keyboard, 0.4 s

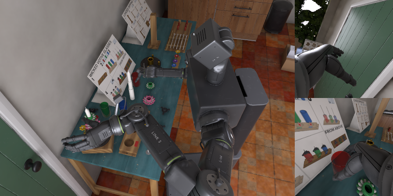R -135 1181 1128, -59 81 -1, -1 0 100, 74, tips 13 -4 104, 18 83 105, 3 83 105, -10 83 102, -24 83 88. L -253 616 368, -92 26 30, 36 21 91, 81, tips 13 10 103, 18 -89 104, 3 -89 105, -11 -90 102, -24 -88 86. Base. Camera 2066, -4 78 62, 100 5 0

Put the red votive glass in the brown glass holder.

R> a1 x8 thumb 0 5 0 index 0 -5 0 middle 0 -5 0 ring 0 -5 0 little 1 -15 4
